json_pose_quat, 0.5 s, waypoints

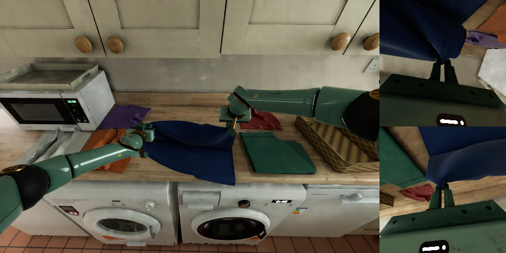R 648 -176 1101, 48 -6 -88, 10 99 -1, 8. L 704 204 1043, 95 -9 -31, 9 100 0, 10. Base. Head 0 40. Camera 111 0 1541, 76 0 -64, 0 -100 0
{"right": {"position": [0.648, -0.176, 1.101], "rotation": [0.248, 0.048, 0.967, -0.019], "gripper": 0.008}, "left": {"position": [0.704, 0.204, 1.043], "rotation": [0.585, 0.036, 0.810, -0.027], "gripper": 0.010}, "base": [0.000, 0.000, 0.000], "head": [0.001, 0.700]}

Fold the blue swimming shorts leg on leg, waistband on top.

{"right": {"position": [0.630, -0.173, 1.089], "rotation": [0.254, 0.048, 0.966, -0.020], "gripper": 0.005}, "left": {"position": [0.697, 0.205, 1.037], "gripper": 0.006}, "head": [0.002, 0.689]}
